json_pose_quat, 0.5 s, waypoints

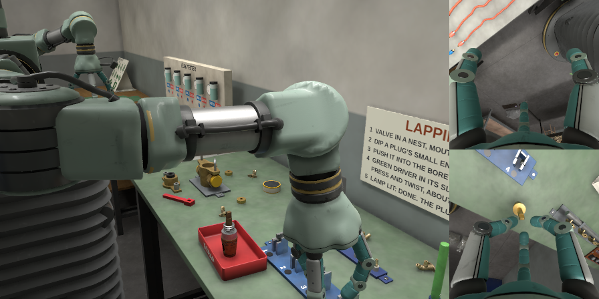R 400 -644 124, 15 -7 -99, 9 -99 9, 26, tips 0 -21 146, 18 11 147, -18 10 147. L 248 408 222, 0 0 -100, 0 -100 0, 142, tips 0 82 147, 71 -41 147, -71 -41 147. Base. Camera 104 -958 468, 40 86 -32, 90 -43 -3
{"right": {"position": [0.400, -0.644, 0.124], "rotation": [0.040, 0.995, 0.049, 0.075], "gripper": 0.026, "thumb": [0.000, -0.021, 0.146], "index": [0.018, 0.011, 0.147], "middle": [-0.018, 0.010, 0.147]}, "left": {"position": [0.248, 0.408, 0.222], "rotation": [0.000, 1.000, 0.000, -0.001], "gripper": 0.142, "thumb": [0.000, 0.082, 0.147], "index": [0.071, -0.041, 0.147], "middle": [-0.071, -0.041, 0.147]}, "base": [0.000, 0.000, 0.000]}

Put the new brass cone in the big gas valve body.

{"right": {"position": [0.404, -0.638, 0.081], "rotation": [0.040, 0.995, 0.049, 0.079], "gripper": 0.028, "index": [0.019, 0.010, 0.147], "middle": [-0.019, 0.011, 0.147]}}
